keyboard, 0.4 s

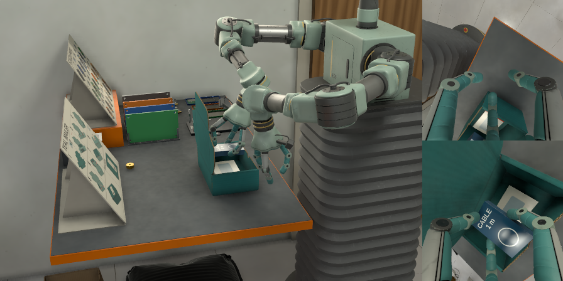R 20 774 1698, -43 90 -8, 88 44 16, 59, tips 0 -34 145, 36 16 146, -35 16 146. L 160 777 1512, 18 98 4, -30 10 -95, 49, tips 0 41 147, 24 -14 147, -25 -14 147. Base. Camera 887, -1 40 91, 100 3 0

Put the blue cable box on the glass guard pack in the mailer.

R> x14 L> x18 thumb 0 -9 0 index -3 2 -1 middle 3 2 -1
